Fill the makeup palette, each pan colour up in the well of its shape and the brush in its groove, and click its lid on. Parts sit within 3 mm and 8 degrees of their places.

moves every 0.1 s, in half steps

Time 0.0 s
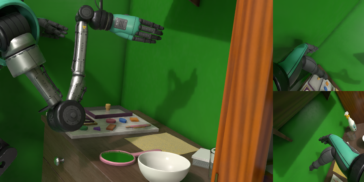C513 R513526632562519576577504437096t515488623i521606624m504606625r487607622l472604602e458592574 L429542710596527491491501400096t515512623i521394624m504394625r487393622l472396602e339603669

hold
B500498498
B499493492
B497486485
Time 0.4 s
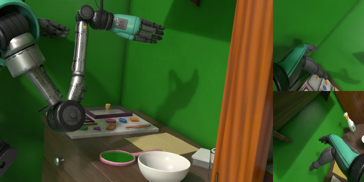C513 R514525630563519576577503436096t515488623i521606624m504606625r487607622l472604602e458592572 L431543709596527490490501401096t515512623i521394624m504394625r487393622l472396602e341603668

B495480477
B494473470
B493467463
B491462457
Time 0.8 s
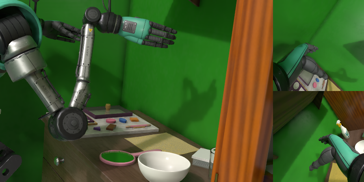C513 R523525607569519570571503429096t515488623i521606624m504606625r487607622l472604602e462592554 L447543693595527482481501402096t515512623i521394624m504394625r487393622l472396602e353603660

B489458452
B489454448
B488451444
B487448442
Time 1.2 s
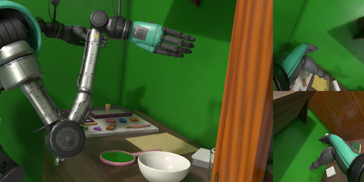C513 R534526560580519557557503418096t515488623i521606624m504606625r487607622l472604602e465592523 L474543657590527466464501407096t515512623i521394624m504394625r487393622l472396602e374603645

B486447441
B487447440
B487448441
B487449443
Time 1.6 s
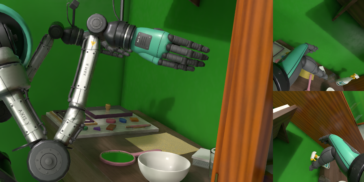C513 R537526516588519543544504410096t515488623i521606624m504606625r487607622l472604602e462592487 L493542622583527452450501414096t515512623i521394624m504394625r487393622l472396602e394603622

B488452445
B489455449
B490459454
B492464460
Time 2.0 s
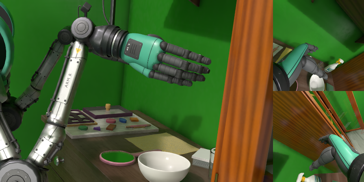C513 R532526469594519528528504404096t515488623i521606624m504606625r487607622l472604602e454592456 L507542581574528439436501423096t515512623i521394624m504394625r487393622l472396602e408603601

B493470466
R500498506 B495476473
B496482480
B498489487
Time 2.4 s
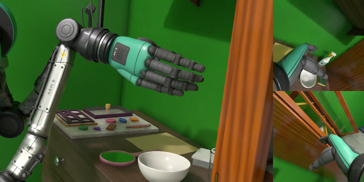C513 R527526450596519521521504402096t515488623i521606624m504606625r487607622l472604602e447592440 L510542563570527434431501428096t515512623i521394624m504394625r487393622l472396602e414603588

hold
hold
hold
L500498500
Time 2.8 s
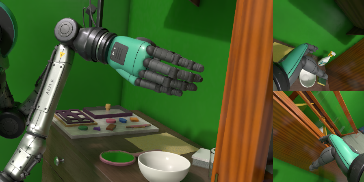C513 R527525449596519520520503402096t515488623i521606624m504606625r487607622l472604602e447592438 L511543562569527433430501429096t515512623i521394624m504394625r487393622l472396602e415603587

L502494490503502497500e506496510
L504488480505506496500e512490526
L507482475509510495500e521482542
L510478470513512494500e527472558
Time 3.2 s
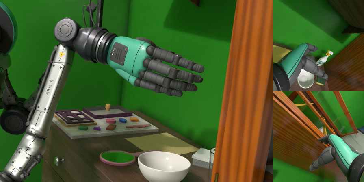C513 R527525448596519520520504402096t515488623i521606624m504606625r487607622l472604602e447592438 L512540557566529431427507433096t515512623i521394624m504394625r487393622l472396602e417601592

L512478465515514492500e532462573
L512482465517516495500e534452584
L514488474519514497500e532438591
L518494487520510498500e525424595
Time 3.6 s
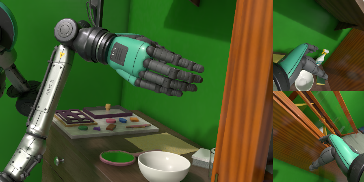C513 R527526448596519520520504402096t515488623i521606624m504606625r487607622l472604602e447592438 L515537551560536429421518442096t515512623i521394624m504394625r487393622l472396602e425590609

L521502503521506503500e517414595
L524506524521500506500e507404593
L525506547518494505500e491400587
L525506565514490507500e481402578
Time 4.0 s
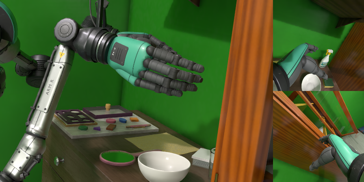C513 R527526448596519520520504402096t515488623i521606624m504606625r487607622l472604602e447592438 L520539557560548436421523444096t515512623i521394624m504394625r487393622l472396602e426571628

L523502581511486506500e470406566
L521496591508482506500e464416553
L515490593505480506500e462426541
L507488587501480504500e461438531
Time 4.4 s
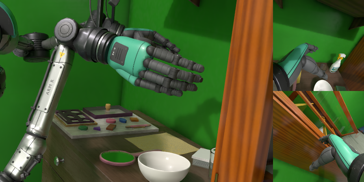C513 R527525448596519520520504402096t515488623i521606624m504606625r487607622l472604602e447592438 L524539575565554446427523436096t515512623i521394624m504394625r487393622l472396602e419552641

L504488574500484503500e464454523
L502490557500488503500e472468514
L501494534500492500500e484482506
L499496514500496500500e494492502
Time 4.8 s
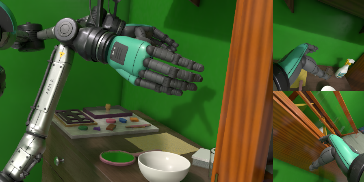C513 R527525448596519520520503402096t515488623i521606624m504606625r487607622l472604602e447592438 L525537588569554452433522429096t515512623i521394624m504394625r487393622l472396602e413545644

L500500503e498498501
hold
hold
hold
hold
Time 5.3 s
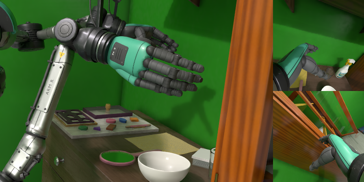C513 R527526448596519520520504402096t515488623i521606624m504606625r487607622l472604602e447592438 L525537588569554452433522429096t515512623i521394624m504394625r487393622l472396602e413545644

L500498497
hold
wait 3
Li501500500r500505501
Lm501500500r500528499l501515506
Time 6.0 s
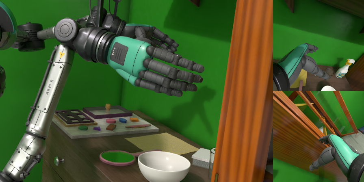C513 R527526448596519520520504402096t515488623i521606624m504606625r487607622l472604602e447592438 L525537588569554452433522429096t515512623i521394624m504394625r487394622l472396602e413545644

Li502500500m502500500r501560477l505546502
Lr502557452l507562477
Lr505531449l506545454
Ll504516459
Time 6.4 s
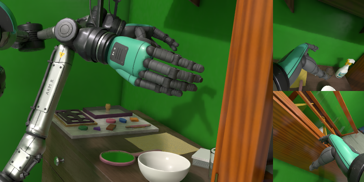C513 R527526448596519520520504402096t515488623i521606624m504606625r487607622l472604602e447592438 L525537588569554452433522429096t515512623i523394624m506394625r490460577l478461581e413545644

hold
Ll501500496
L497502503t500496501i500507501m500504500r500500499l501500498
L491508508503498503500t500490501i500513501m500510500
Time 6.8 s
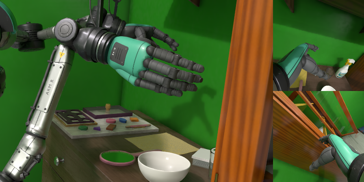C513 R527526448596519520520504402096t515488623i521606624m504606625r487607622l472604602e447592438 L525537588569554452433522429096t515511623i523397625m506395625r490460567l479462561e413545644

L482518519505494509500t500489501i501514500m500512500
L470532532509490516500t500487500i501511500m500512500l500500499
L460544543511488522500t500488500i500512500m500512500
L454552554514484528500t500488500i500513500m500512500
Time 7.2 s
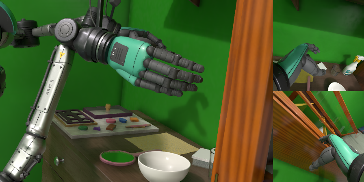C513 R527526448596519520520504402096t515488623i521606624m504606625r487607622l472604602e447592438 L519544595565564460436519426068t515495624i524414625m506411625r490460566l479461560e407542646

L449558558516484531500t500487500i500512500m500512500
L448560559515484532500t500489500i500505500m500512500
L448560559513482533500t500490500i500505500m500507500
L449560560513482533500t500498500i500504500m500505500
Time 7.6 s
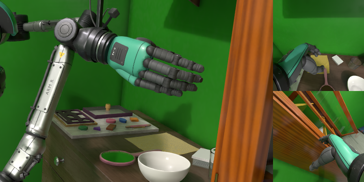C513 R527526448596519520520504402096t515488623i521606624m504606625r487607622l472604602e447592438 L508557608553581476442513419041t515481624i524425625m506425625r490460566l479461560e398537647

L451560559513482533500t500497500m500503500
L451562559511482533500t500497500r500500499
L451562559511482533500t499500500
L451562562511482533500t500498500i500502500m500502500
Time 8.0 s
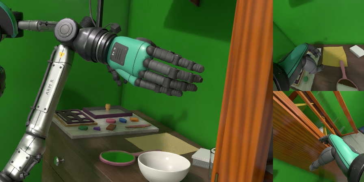C513 R527526448596519520520504402096t515488623i521606624m504606625r487607622l472604602e447592438 L496571622534594489451508413035t515478624i524429625m506428625r490460566l479461560e393535647

L452562561509482535500t500499500i500499500m501500500
L452560561509482535500t500499500i500499500
L455556555506484532500i500499500
L463546546504488526500
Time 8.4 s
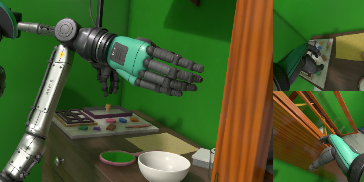C513 R527526448596519520520504402096t515488623i521606624m504606625r487607622l472604602e447592438 L485585635511599498461502408035t515478624i524428625m507428625r490460566l479461560e392535647

L472536535504490520500
L480524523503494513500
L488514513501496507500
hold
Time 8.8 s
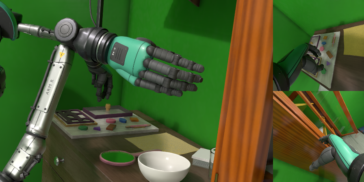C513 R527526448596519520520504402096t515488623i521606624m504606625r487607622l472604602e447592438 L480591641500600500466500406035t515478624i524428625m507428625r490460566l479461560e392535647

hold
hold
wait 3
L498512501
L494526502
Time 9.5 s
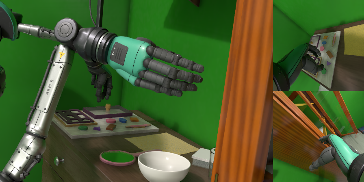C513 R527526448596519520520504402096t515488623i521606624m504606625r487607622l472604602e447592438 L480592641500600500466500406035t515478624i524428625m507428625r490460566l479461560e392535647

L491548505
L488566508502500499500
L488570508
L490562504
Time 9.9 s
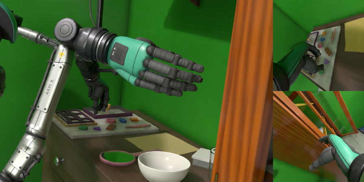C513 R527526448596519520520504402096t515488623i521606624m504606625r487607622l472604602e447592438 L478604643500600500466500406035t515478624i524428625m507428625r490460566l479461560e391536647

L493546501499500498500
L497528500
L498512501
hold
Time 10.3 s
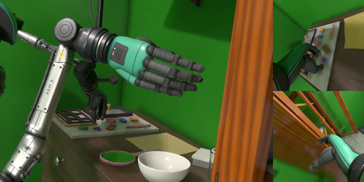C513 R527526448596519520520504402096t515488623i521606624m504606625r487607622l472604602e447592438 L477611643501600500466500406035t515478624i524428625m507428625r490460566l479461560e391538647

hold
L500498500
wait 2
L500500500
L500504500
L501508502
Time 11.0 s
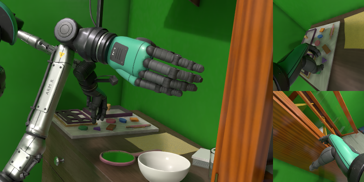C513 R527526448596519520520504402096t515488623i521606624m504606625r487607622l472604602e447592438 L477612643501600500466500406035t515478624i524428625m507428625r490460566l479461560e391538647

L504510502
L504512502
L501512502
L501510502
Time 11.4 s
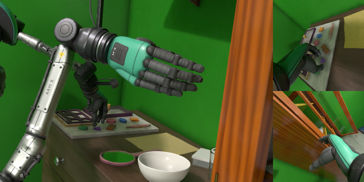C513 R527526448596519520520504402096t515488623i521606624m504606625r487607622l472604602e447592438 L478615643501600500466500406035t515478624i524428625m507428625r490460566l479461560e392539647

L501510502
L501510502
L501510502
L501510502500498500500
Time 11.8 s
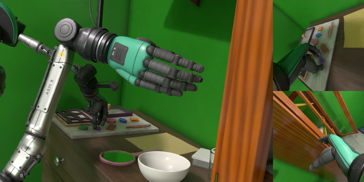C513 R527526448596519520520504402096t515488623i521606624m504606625r487607622l472604602e447592438 L479617644501600500466500406035t515478624i524428625m507428625r490460566l479461560e393540647

L501510502
L500510500
L500510500
L500512500
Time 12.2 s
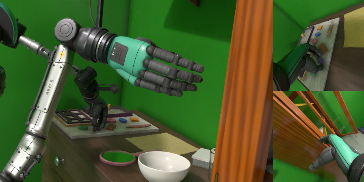C513 R527526448596519520520504402096t515488623i521606624m504606625r487607622l472604602e447592438 L479619644501600500467500406035t515478624i524428625m507428625r490460566l479461560e394542647

L500512500
L500500500
Lm499500500
L500500500
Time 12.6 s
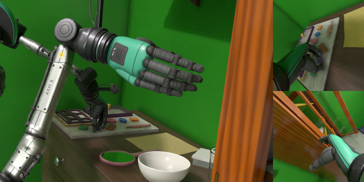C513 R527526448596519520520504402096t515488623i521606624m504606625r487607622l472604602e447592438 L479619644501600500467500406035t515478624i524429625m506428625r490460566l479461560e394542647

hold
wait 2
L502500499
Lt500497500i500503500m501502500
Lt500495500i500505500m501505500
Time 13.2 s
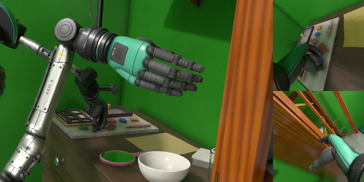C513 R527525448596519520520504402096t515488623i521606624m504606625r487607622l472604602e447592438 L479619644501600500467500406034t514477624i524429625m506429625r490460566l479461560e394542647

Li500505500
Lt500495500i500505500m500505500
Lt500495500i500505500m500505500
Lt500495500i500505500m500505500
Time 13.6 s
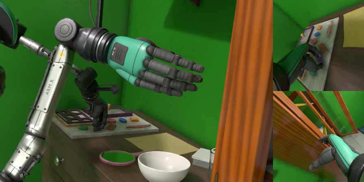C513 R527526448596519520520504402096t515488623i521606624m504606625r487607622l472604602e447592438 L479619643501600499467500406022t515472625i524436625m507435625r490460566l479461560e394542647

Lt500495500i500505500m500505500
Lt500494500i500505500m500505500
Lt500494500i500505500m500505500
Lt500497499i500501500m500501500
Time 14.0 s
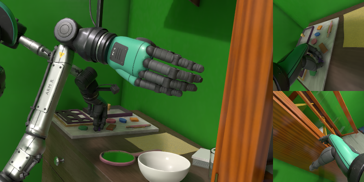C513 R527526448596519520520504402096t515488623i521606624m504606625r487607622l472604602e447592438 L479619643501600499467500406014t515469625i524441626m507440626r490460566l479461560e394542647

Lt501493498i499502499m499502499r500500499l500499499
Lt501492497m499502498r500500497l501500497
Lt501491498i499504499m500504499l501500497
Lm500504499r500500497l501500497
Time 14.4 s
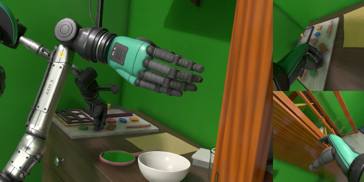C513 R527526448596519520520504402096t515488623i521606624m504606625r487607622l472604602e447592438 L479619644501600500467500406012t515467624i524441626m506440625r490460564l479461558e394542647

Lt500493499r500500497
Lt500493498l500499498
hold
L500498500r500499499l500499499
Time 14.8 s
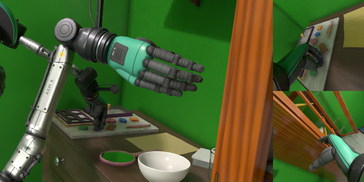C513 R527526448596519520520504402096t515488623i521606624m504606625r487607622l472604602e447592438 L479619644501600500467500406011t515467625i524441626m506441626r490460560l479460555e394542647

L500490500
L497478503499502498500
L488464513499510496500m500504498r500499499l500500499
L476456527500520494500
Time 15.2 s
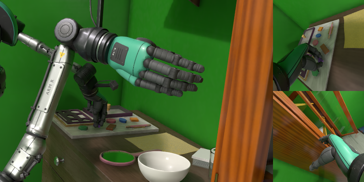C513 R527526448596519520520504402096t515488623i521606624m504606625r487607622l472604602e447592438 L478615645502600499464500407011t515467625i524441626m506441626r490459560l478459554e391538647

L456464544499526493500
L444478557498528491500
L439488564498530491500
L438494565498530491500
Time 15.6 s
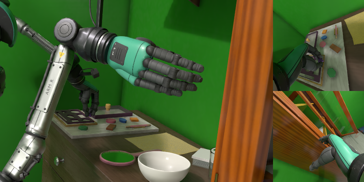C513 R526525448596519520520504402096t515488623i521606624m504606625r487607622l472604602e447592438 L467610656507600498446502416011t515467625i524442626m506441625r490459559l478460553e377518644

L436496567498528491500
L438498565496528493500
L438500565496530493500
L439502567495530491500
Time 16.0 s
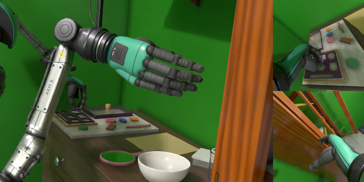C513 R527526448596519520520504402096t515488623i521606624m504606625r487607622l472604602e447592438 L454610670512599493429504430011t515467625i524442626m506441625r490459559l478460553e371506638

L440502566495530491500
L443502563496528493500
L451504554495524494500
L462506541496518495500
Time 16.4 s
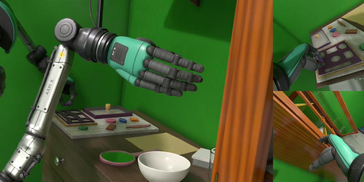C513 R527526448596519520520504402096t515488623i521606624m504606625r487607622l472604602e447592438 L442610683515598487416506446011t515467625i524442626m506441625r490459559l478460553e375503638

L473506527497512497500
L483506515499508498500
hold
Lt499493498i499504498
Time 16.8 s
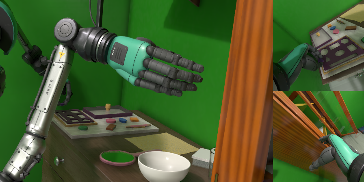C513 R527525448596519520520504402096t515488623i521606624m504606625r487607622l472604602e447592438 L438612687515598485413506451011t515467625i524442626m506441625r490459559l478460553e377505640

hold
L500500500
hold
hold
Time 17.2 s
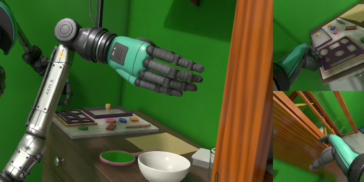C513 R527526448596519520520504402096t515488623i521606624m504606625r487607622l472604602e447592438 L438612687515598485413506451011t514468625i524442625m506441625r490459559l478460553e377505640

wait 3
L501498502
hold
hold
L500500500
hold
L500500500
L503500495t501493498i500503499
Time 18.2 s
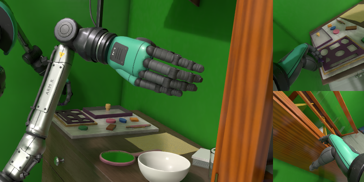C513 R527526448596519520520504402096t515488623i521606624m504606625r487607622l472604602e447592438 L438612688515598485413506451011t514468625i524442625m506441625r490459559l478460553e377505640

L508502488500496500500
L513508478498492501500
L515512471498492501500
L514516477t501495499m500503499
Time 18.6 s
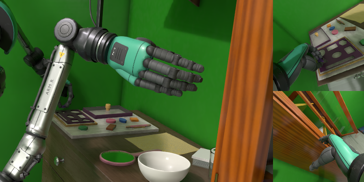C513 R527526448596519520520504402096t515488623i521606624m504606625r487607622l472604602e447592438 L441613683515598485415505447011t514467624i524442625m506441625r490459559l478460553e376505639

L508516488500498500500r500500501l501500501
L502514496
L499510498t501494499i499502500
L496506501
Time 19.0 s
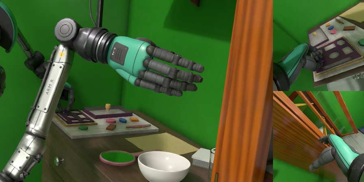C513 R527525448596519520520504402096t515488623i521606624m504606625r487607622l472604602e447592438 L442616682516598485416505447012t514468625i524442625m506441625r490459560l479460554e375507640

L494506502
L498506501505500506500i499504499
L502506499509500511500t500495499i499503499
L500506497508500509500t499498500i500501500m500501500
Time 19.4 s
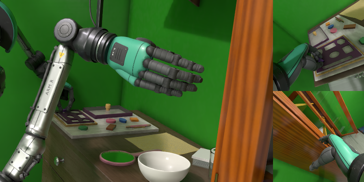C513 R526526448596519520520504402096t515488623i521606624m504606625r487607622l472604602e447592438 L442616682512599489415504447011t515467625i524442626m506441625r490459560l479460554e375507640

Lt499500500i500499500m500499500
Lt500502500i500499500m500498500
L498506501t500503500i500498500m500498500
Lt499504500i500498500m500497500
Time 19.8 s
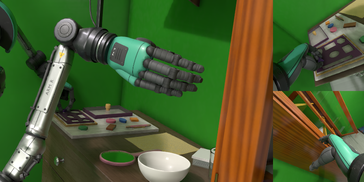C513 R527526448596519520520504402096t515488623i521606624m504606625r487607622l472604602e447592438 L442616682511599490415504447013t516467625i524439626m506439625r490459560l479460554e375506640

Lt499508500i500493499m500494500r500500501l500500501
Lt499509500i499492499m500492500r500501503
Lt499509500m500493500r500501504l500500502
Lt499508500i500499500m500495501r500501503
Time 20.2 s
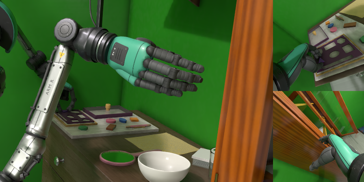C513 R527526448596519520520504402096t515488623i521606624m504606625r487607622l472604602e447592438 L442616682510599490415504447025t515472624i523432625m506432625r490460563l479460556e375507640

Lt499507501r500500502l500500502
Lt500502501i500499500r500500502l500501503
Lt500495500i500501500m500501500r500500501l500501502
Lt500494500r500500497l500500499
